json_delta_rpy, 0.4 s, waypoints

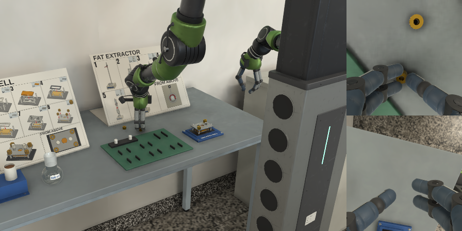R 389 -289 142, 0 0 -100, -95 -32 0, 20, tips 0 -19 146, 12 18 146, -12 18 146. L 531 149 18, 0 0 -100, 79 -61 0, 3, tips 0 10 145, 12 -10 147, -12 -9 146. Base. Camera -678 854 681, 75 -53 -40, -57 -82 2

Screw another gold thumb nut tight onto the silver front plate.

{"right": {"position": {"x": -0.1, "y": 0.0, "z": 0.0}, "thumb": {"thumb_x": 0.0, "thumb_y": -0.1, "thumb_z": 0.0}, "index": {"index_x": 0.0, "index_y": 0.7, "index_z": 0.5}, "middle": {"middle_x": 0.0, "middle_y": 0.1, "middle_z": 0.0}}, "left": {"position": {"x": -3.9, "y": -4.9, "z": 36.0}, "rotation": {"roll": 0.0, "pitch": 0.0, "yaw": -2.0}, "grip": 0.00, "thumb": {"thumb_x": 0.0, "thumb_y": -7.0, "thumb_z": -3.0}, "index": {"index_x": 0.0, "index_y": 7.1, "index_z": -2.9}, "middle": {"middle_x": 0.0, "middle_y": 6.0, "middle_z": -2.0}}, "base": {"forward": 0.0, "left": 0.1, "turn_left": 0.0}}
